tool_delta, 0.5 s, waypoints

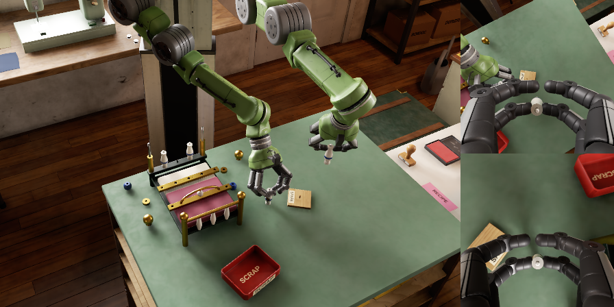R 162 1061 946, 27 82 -51, -89 0 -46, 6, tips 18 -16 128, 18 6 126, -18 13 130, -18 -13 130. L 290 850 946, 2 90 44, 100 0 -4, 5, tips 18 16 128, 18 -6 127, -18 -13 130, -18 13 130. Base. Camera 1117, 2 69 73, 100 -3 0

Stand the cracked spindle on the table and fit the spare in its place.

R500501499500500500520t500490503i500516504m500508500r500491501 L500500500500500500499t500500500i500500500m500508496r500492496 B500500500
